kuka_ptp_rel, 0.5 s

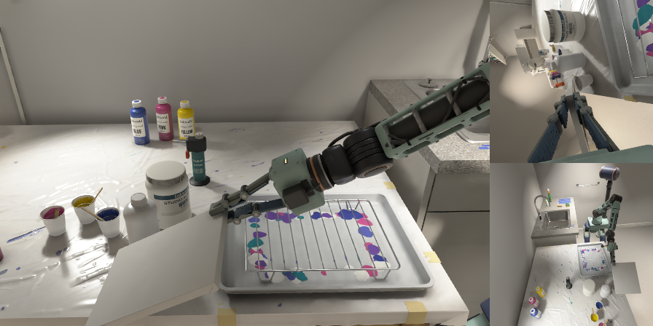R joints -27 40 -36 102 -25 -20 -47, 772 -26 188, 87 -8 -48, -48 2 -88, 15. Torso joints 258. Camera 739 607 652, -1 -87 -49, -100 2 -1

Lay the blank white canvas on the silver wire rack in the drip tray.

PTP_REL {A1 -3.10, A2 -3.06, A3 -2.94, A4 6.94, A5 1.17, A6 -3.48, A7 -2.45}
GRIP(0.0)
